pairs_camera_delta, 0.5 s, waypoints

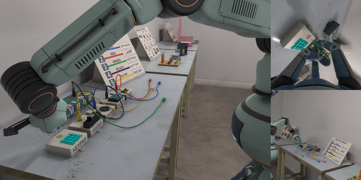R -228 99 626, -13 41 90, -10 -91 40, 18, tips 0 28 100, 11 3 146, -11 3 146. Base. Camera 378, 0 -94 -33

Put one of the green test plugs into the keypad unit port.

position x=+2 y=+11 z=+5 rotation rx=+1.0 ry=-0.1 rz=-0.1 grip=-15 thumb thumb_x=+0 thumb_y=+0 thumb_z=+0 index index_x=-14 index_y=-2 index_z=-6 middle middle_x=+14 middle_y=-1 middle_z=-6 | base forward=+0 left=+0 turn_left=+0.0
